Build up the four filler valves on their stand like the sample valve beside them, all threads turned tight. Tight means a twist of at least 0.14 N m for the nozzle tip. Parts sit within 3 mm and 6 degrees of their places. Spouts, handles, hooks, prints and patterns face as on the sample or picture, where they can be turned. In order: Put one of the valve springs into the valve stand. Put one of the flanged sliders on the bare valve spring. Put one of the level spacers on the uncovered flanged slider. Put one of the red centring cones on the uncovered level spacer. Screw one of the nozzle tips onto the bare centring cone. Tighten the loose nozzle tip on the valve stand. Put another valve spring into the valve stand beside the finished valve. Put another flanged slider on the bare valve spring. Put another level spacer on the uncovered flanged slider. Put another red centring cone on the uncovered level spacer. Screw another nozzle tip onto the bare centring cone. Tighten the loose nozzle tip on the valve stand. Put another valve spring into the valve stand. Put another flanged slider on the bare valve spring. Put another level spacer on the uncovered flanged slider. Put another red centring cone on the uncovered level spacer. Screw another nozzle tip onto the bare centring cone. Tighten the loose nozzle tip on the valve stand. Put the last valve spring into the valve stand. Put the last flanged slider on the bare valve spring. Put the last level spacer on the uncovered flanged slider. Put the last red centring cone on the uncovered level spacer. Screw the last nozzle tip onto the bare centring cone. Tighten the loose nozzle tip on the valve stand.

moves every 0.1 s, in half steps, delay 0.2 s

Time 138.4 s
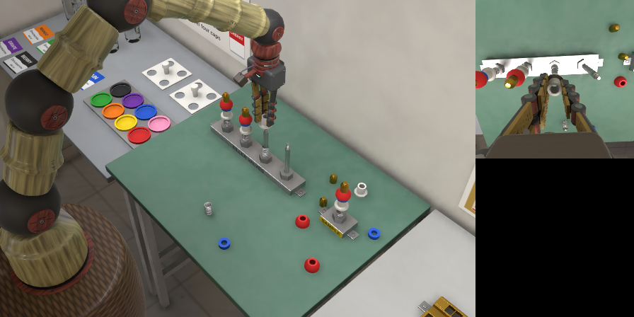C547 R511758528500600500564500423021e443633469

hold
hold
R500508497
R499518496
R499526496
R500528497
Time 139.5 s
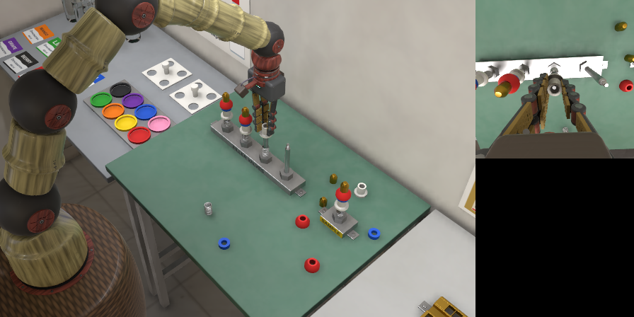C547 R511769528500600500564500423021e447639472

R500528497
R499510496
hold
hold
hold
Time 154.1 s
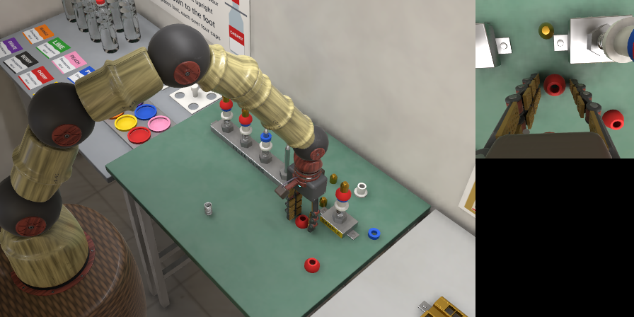C547 R533799475499600500564500423048e468651451

R497496500500500500464
hold
hold
hold
hold
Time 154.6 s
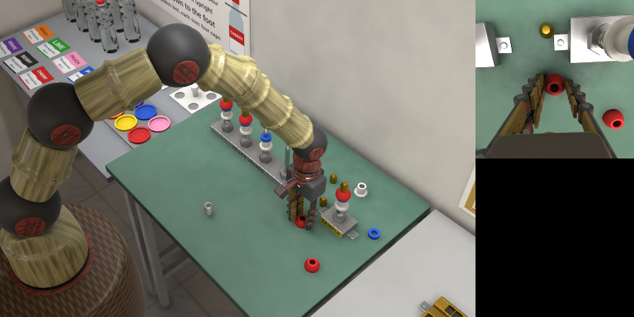C547 R533799475500600500564500423036e468651451

hold
hold
R499494499
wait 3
R497478503
R494454508
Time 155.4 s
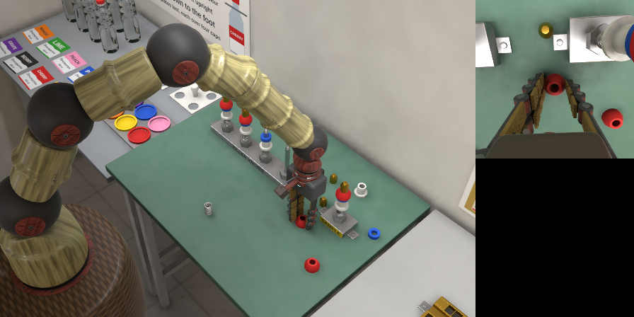C547 R533799475500600500564500423036e468650451

R489422520
R481404530
R477396542
R476400552
R471408562
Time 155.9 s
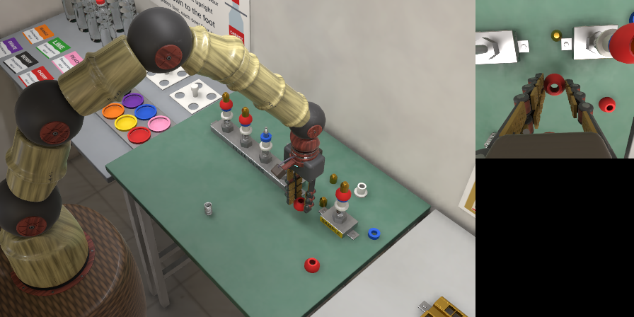C547 R531780481501600500564500423036e458639451

R468416570
R464426577
R460438585
R458452592
R457468596
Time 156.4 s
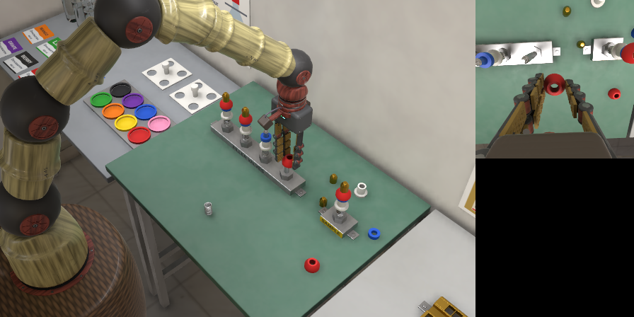C547 R524761498500600500564499423036e449632455

R457488599
R457504596
R465512576
R476514549
R489506520
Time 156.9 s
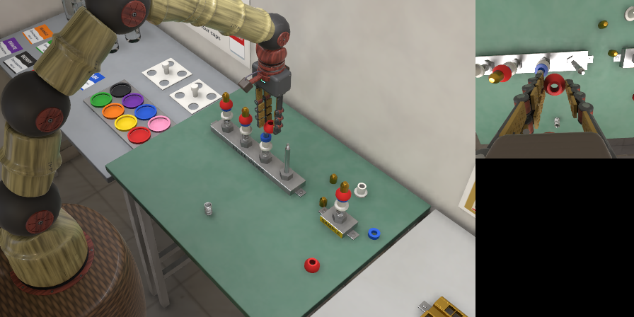C547 R513757523500600499564499423036e443632465

R497500503
hold
hold
hold
hold
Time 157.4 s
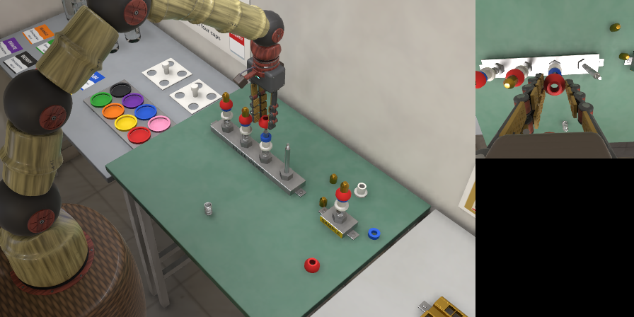C547 R511759528500600500564500423035e443634469

R499498496
R500498494
hold
hold
hold
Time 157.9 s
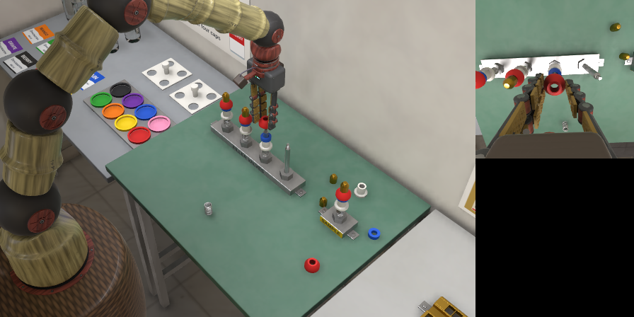C547 R511759528500600500564500423035e443634469

R500506497
R500514497
R501522496
R500524497
R500528497
R499528496500500500511
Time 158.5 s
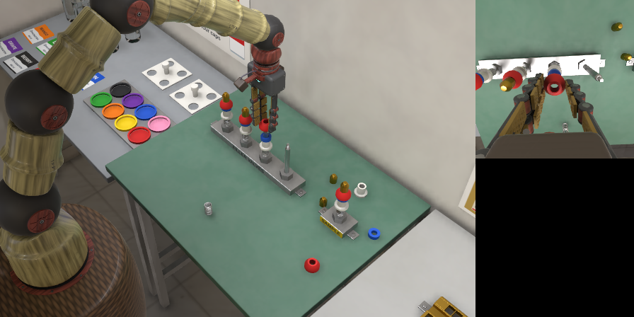C547 R511763528500600500564500423035e445636470

R499526496
R499522496
hold
hold
hold
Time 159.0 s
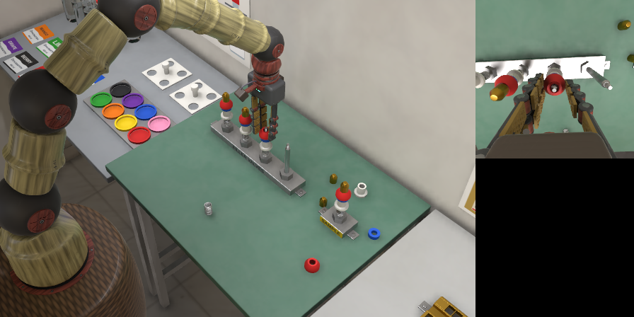C547 R511770528500600500564500423036e446639472

hold
hold
hold
R500478497501496499500
R503458497501492499491
R517440492500480500500
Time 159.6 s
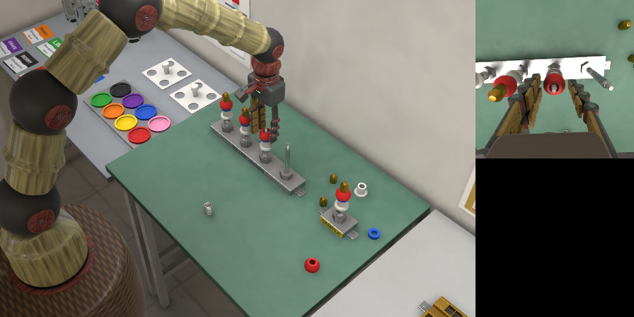C547 R511770528500600500564500423047e446639472

R536440482499466501500
R565450475500452500500
R588470467500442500500
R598496463500434500500
R598518463500428500500
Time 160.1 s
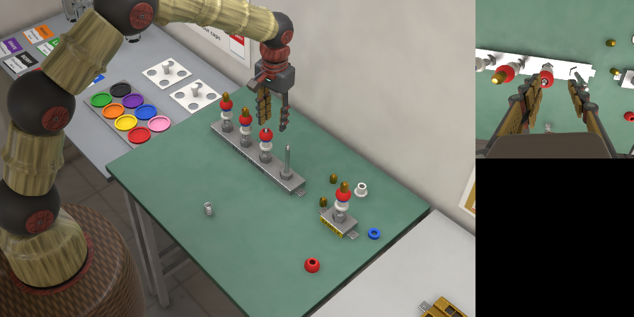C547 R521757524500600500584500445040e449637467

R591542464499426499500
R582556467500426497500
R572570471500428497500
R565578475500430497500
R557586478500436497500
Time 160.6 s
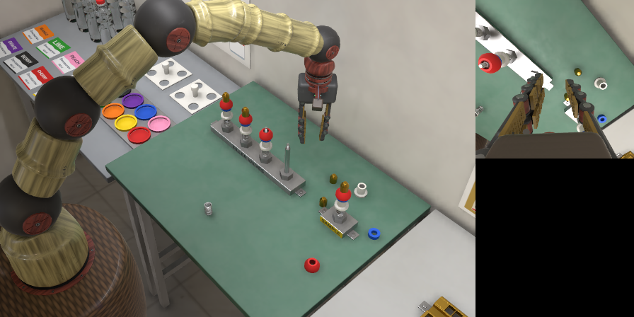C547 R545767515499600500600501507038e466651467

R547588482500444497500
R530574488500458497500
R514552494501474499500
R501522499501488499500
R497504500
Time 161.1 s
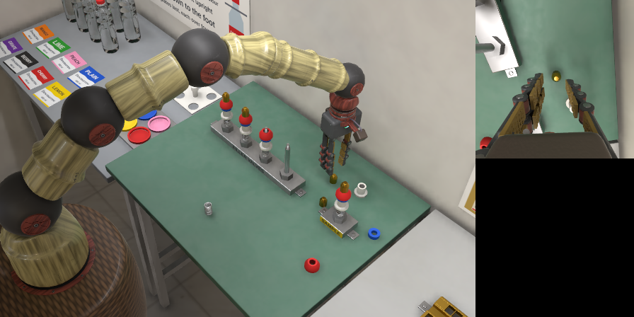C547 R558788511499600500584501554038e477667468

R496496501500500497500
Re507504507
hold
hold
R497524500
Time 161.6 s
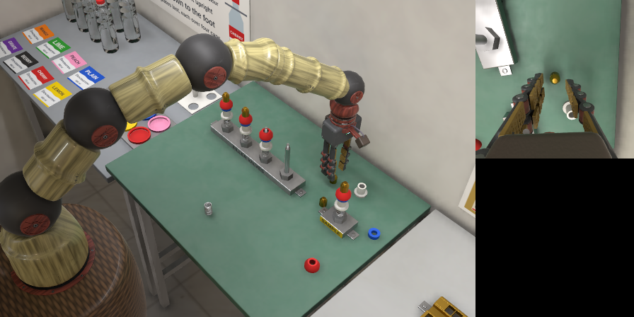C547 R558790511500600500583500556038e477667468

R499546501500500500463
R496548501
R499524501
hold
hold
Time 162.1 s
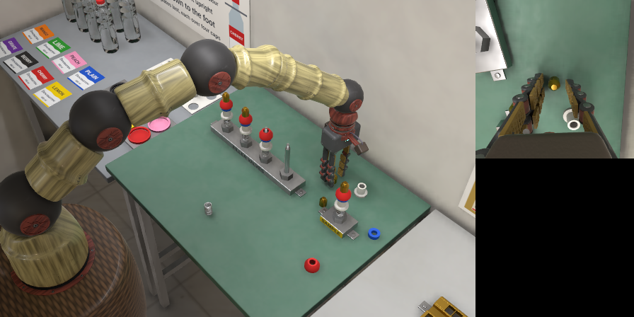C547 R558799511499600500583501556038e479672469

hold
hold
hold
hold
R497476500500494500500
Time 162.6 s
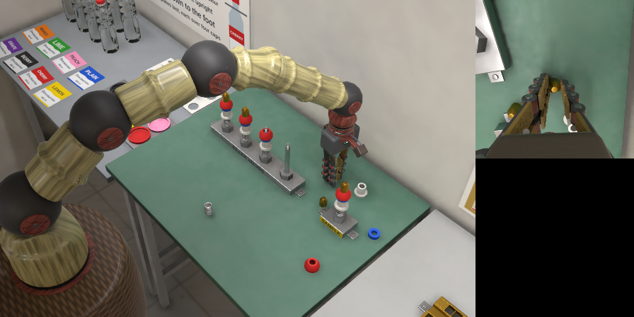C547 R558799511500600500583500556020e479672469

R493450501500486500500
R480416505501468499500
R465396510500448500500
R452388517500434500500
R439396521499426501500
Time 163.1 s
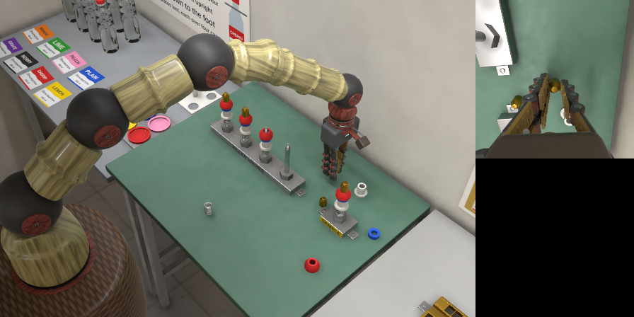C547 R556788512500600501572499569019e473661468

R426410525499420501500
R416420529499416501500
R406434533499418501500
R399444535499420501500
R394464537499426501500
